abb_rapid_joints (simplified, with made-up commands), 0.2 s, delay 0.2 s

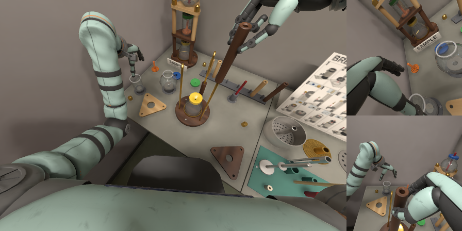R joints 114 93 -75 128 -68 53 -153, 376 -106 1177, -27 50 -82, 86 51 2, 8, tips 13 25 104, 13 52 105, 6 38 53. L joints 47 4 8 115 69 -152 62, 531 184 972, 0 0 -100, -99 17 0, 81, tips 13 10 103, 18 -89 104, 3 -90 105. Torso joints 220. Base. Head 4 55. Camera 141 4 1321, 43 4 -90, 7 -100 -1
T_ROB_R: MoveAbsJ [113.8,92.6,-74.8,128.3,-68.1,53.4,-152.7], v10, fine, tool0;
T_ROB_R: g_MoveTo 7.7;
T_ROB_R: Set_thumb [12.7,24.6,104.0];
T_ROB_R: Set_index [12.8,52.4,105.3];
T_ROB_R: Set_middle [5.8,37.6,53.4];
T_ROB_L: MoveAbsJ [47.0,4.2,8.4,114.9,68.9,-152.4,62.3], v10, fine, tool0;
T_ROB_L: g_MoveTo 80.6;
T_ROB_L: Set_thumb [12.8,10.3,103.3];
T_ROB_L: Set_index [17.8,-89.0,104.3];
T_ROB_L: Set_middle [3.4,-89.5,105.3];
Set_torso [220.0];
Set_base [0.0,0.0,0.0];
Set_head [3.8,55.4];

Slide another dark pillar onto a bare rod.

T_ROB_R: MoveAbsJ [109.8,93.3,-76.2,131.7,-70.7,48.2,-151.0], v150, fine, tool0;
T_ROB_R: g_MoveTo 0.0;
T_ROB_R: Set_thumb [14.0,38.9,99.6];
T_ROB_R: Set_index [14.8,37.9,100.4];
T_ROB_R: Set_middle [5.7,37.6,53.3];
Set_base [0.0,-0.2,0.0];
